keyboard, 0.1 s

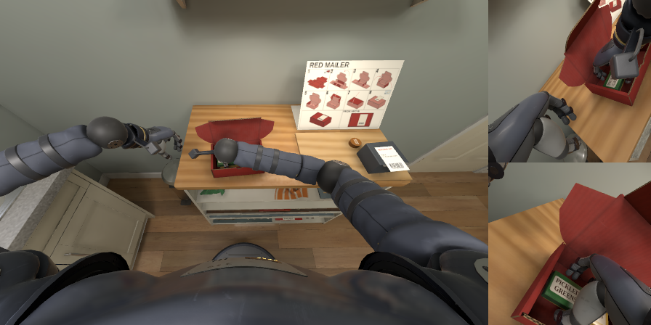R -77 572 387, 0 100 0, -11 0 99, 62, tips 15 8 124, 24 85 126, 7 86 125, -10 41 64, -22 39 58. L -256 473 350, 0 100 0, -41 0 -91, 26, tips 15 -26 125, 24 -67 125, 6 -68 125, -10 -40 66, -22 -39 60. Base. Head 0 57. Camera 1495, 0 84 54, 100 0 0

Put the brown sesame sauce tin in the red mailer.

R> d1 r16 s2
